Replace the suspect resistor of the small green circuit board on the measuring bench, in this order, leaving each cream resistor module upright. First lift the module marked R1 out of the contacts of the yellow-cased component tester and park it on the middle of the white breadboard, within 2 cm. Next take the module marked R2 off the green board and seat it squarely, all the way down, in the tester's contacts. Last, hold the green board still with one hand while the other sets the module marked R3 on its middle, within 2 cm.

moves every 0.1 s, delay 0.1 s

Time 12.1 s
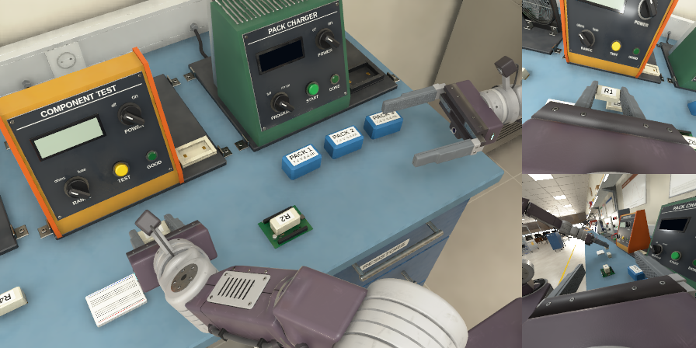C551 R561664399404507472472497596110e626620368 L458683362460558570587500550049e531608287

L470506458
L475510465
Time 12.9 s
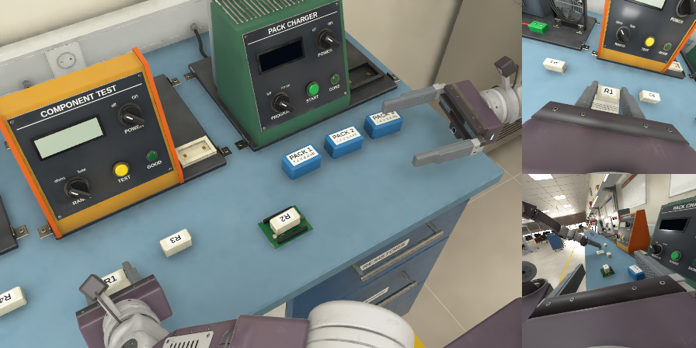C551 R561664399404507472472497596110e626620368 L445687345459558570586500550049e522610284

hold
L499507496
L498515493
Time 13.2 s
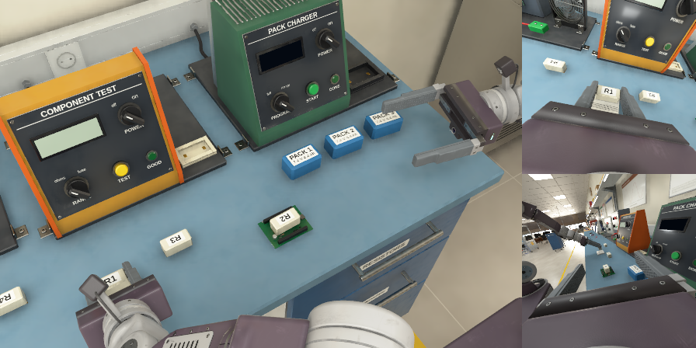C551 R561664399404507472472497596110e626620368 L445688345459558570586500550049e521610284

L498515494
L499511496
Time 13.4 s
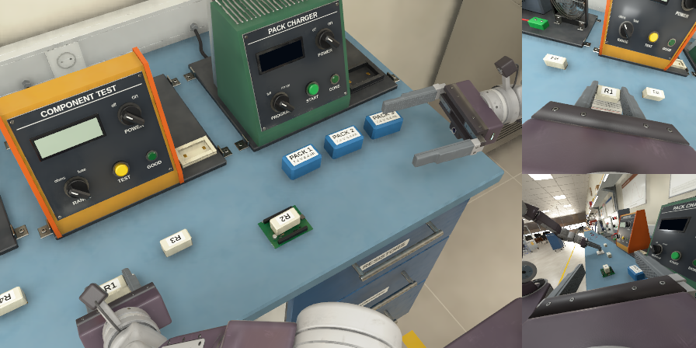C551 R561664399404507472472497596110e626620368 L444691343459558571586500550049e520611284

L500505498
hold
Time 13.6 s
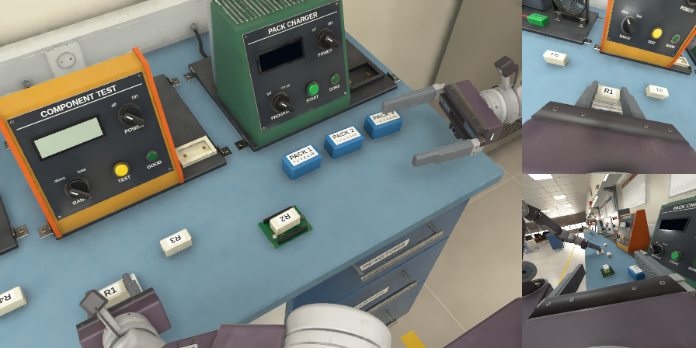C551 R561664399404507472472497596110e626620368 L444694343459558571586500550049e518611284

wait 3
L501499500
hold
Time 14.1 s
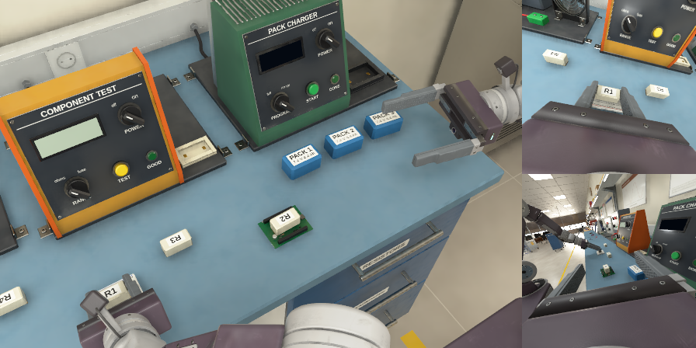C551 R561664399404507472472497596110e626620368 L444694343459558570586500550049e518611284

hold
hold
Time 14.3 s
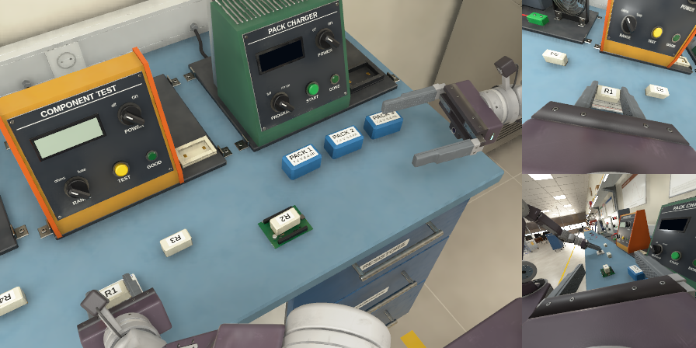C551 R561664399404507472472497596110e626620368 L444694343459558570586500550049e518611284

L501499500500500500521
hold
hold
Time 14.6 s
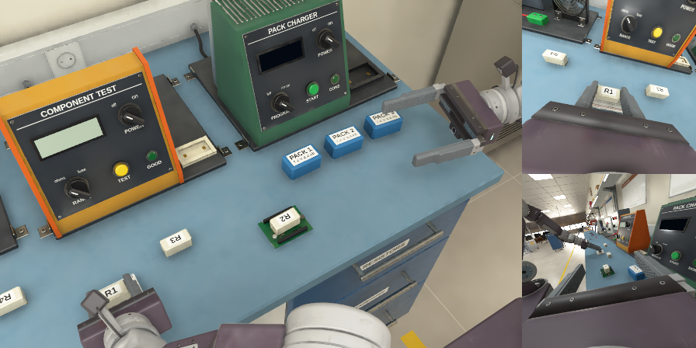C551 R561664399404507472472497596110e626620368 L444693343459558570586500550070e518611284

L500500499
L502491500501500501500
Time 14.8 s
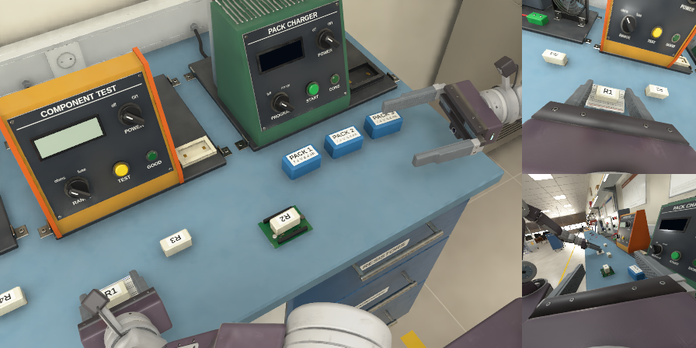C551 R561664399404507472472497596110e626620368 L444694343459558570586500550070e518611284

L505474502502500502500
L517471507
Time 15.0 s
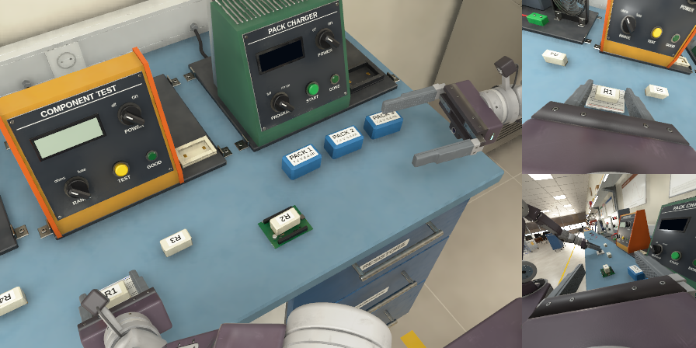C551 R561664399404507472472497596110e626620368 L445691343459557571586500550070e522610284

L533482515499500498500
L545493522498500496500
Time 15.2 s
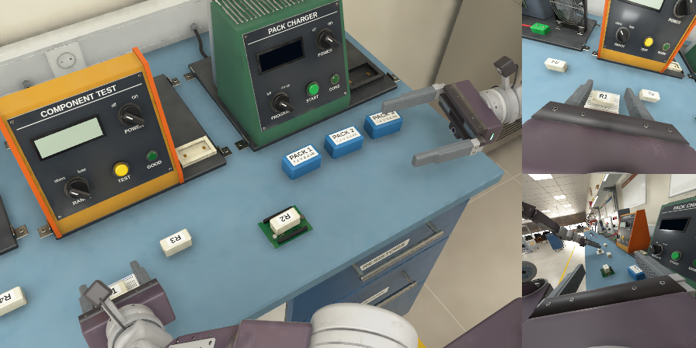C551 R561664399404507472472496596110e626620368 L447686344458556571586501551070e525609283

L549499523498500496500
L549501523497501496500
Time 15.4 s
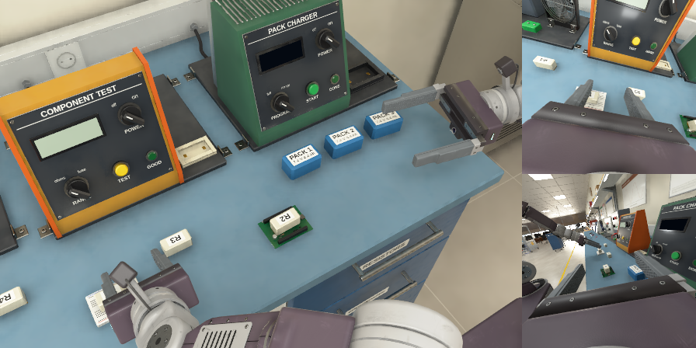C551 R561664399404507472472497596110e626620368 L459684350459559570586499551070e536607282

L549502523497501496500
L549502523498501497500
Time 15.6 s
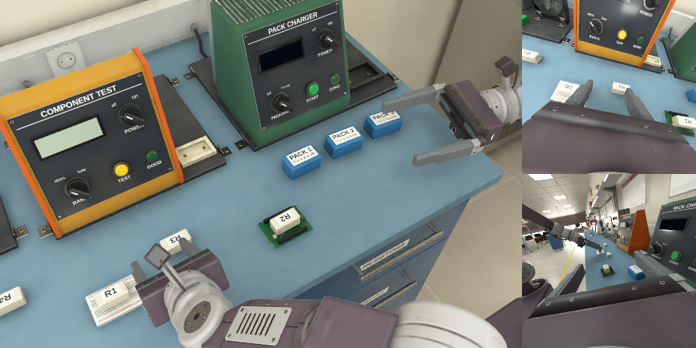C551 R561664399404507472472497596110e626620368 L469685355461562568586498551070e541606281

L549502523499501497500
L549502523499502497500
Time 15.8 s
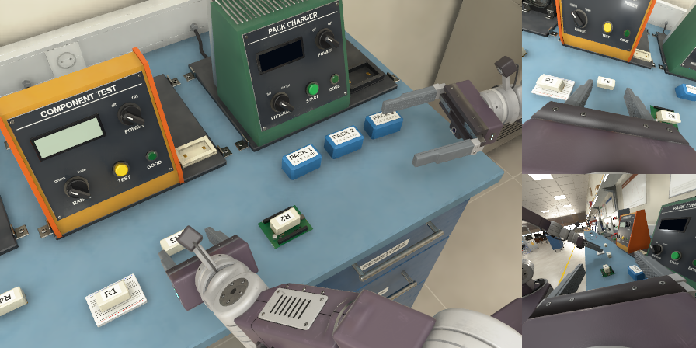C551 R561664399404507472472497596110e626620368 L480685360462563568586497551070e545606278

L550502524499502497500
L550502524499501497500
